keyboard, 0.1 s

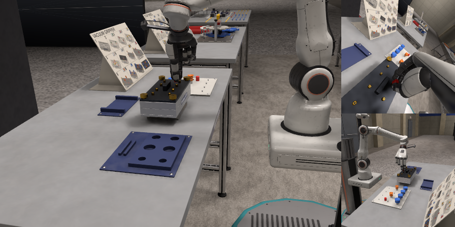R 9 337 1249, 1 100 0, 7 0 100, 7, tips 22 51 176, 34 80 178, 9 80 178, -15 60 80, -31 60 72. Base. Camera 468, -1 37 93, 100 4 0

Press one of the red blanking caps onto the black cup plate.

> f2 x7
